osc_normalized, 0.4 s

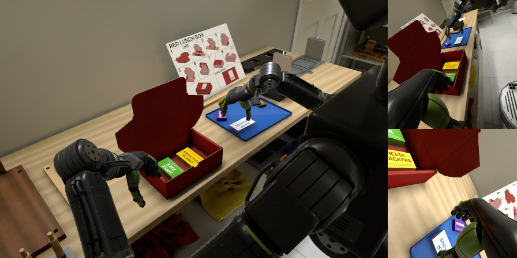R 500 -182 902, 11 -21 -97, 91 42 1, 77, tips 15 1 124, 21 93 125, 4 93 125, -12 94 122, -27 95 107. L 378 291 961, -18 -21 -96, -51 85 -8, 75, tips 15 -1 124, 21 -92 125, 4 -91 125, -12 -92 122, -27 -93 108. Base. Camera -67 532 1482, 61 -54 -58, -68 -74 -3

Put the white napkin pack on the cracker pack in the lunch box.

[0.113, -0.324, -0.119, 0.009, 0.006, -0.432, -0.62, 0.000, 0.000, 0.000, 0.000, 0.000, 0.000, 0.000, 0.000, 0.000, 0.000, 0.000, 0.000, 0.000, 0.000, 0.000, 0.000, 0.000, 0.000, 0.000, 0.000, 0.000, -0.55, 0.000, 0.000, 0.000, 0.000, 0.000, 0.000, 0.000, 0.000, 0.000, 0.000, 0.000, 0.000, 0.000, 0.000, 0.000, 0.000, 0.000, 0.000]
